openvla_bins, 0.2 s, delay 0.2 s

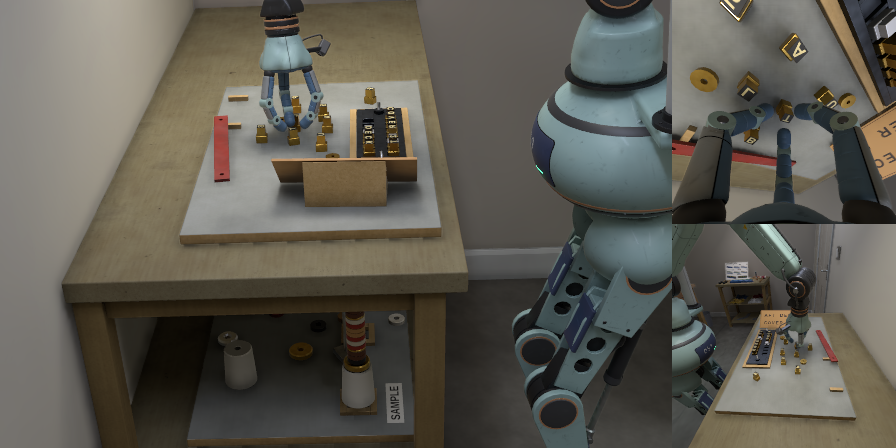R -77 -181 1692, 9 95 28, 21 26 -94, 29, tips 0 -22 147, 19 11 146, -20 11 147. Base. Camera 722, -4 -87 -49

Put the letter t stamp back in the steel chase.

128 124 127 128 128 128 52 128 128 128 128 128 128 128 128 128 128 128 128
